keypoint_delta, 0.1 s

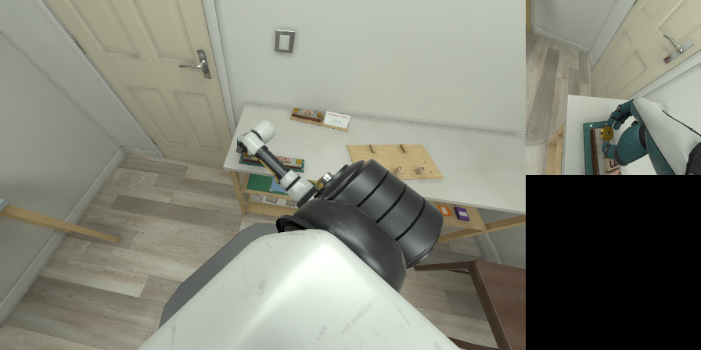R -76 657 528, 2 100 1, -68 1 73, 30, tips 15 24 124, 24 69 125, 6 69 125, -10 40 66, -21 39 59. Base. Head -43 58. Camera 708, 0 85 52, 100 0 0

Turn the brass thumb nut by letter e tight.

R500499502505500519488499477t500500500m500499500l501500500 B500500500
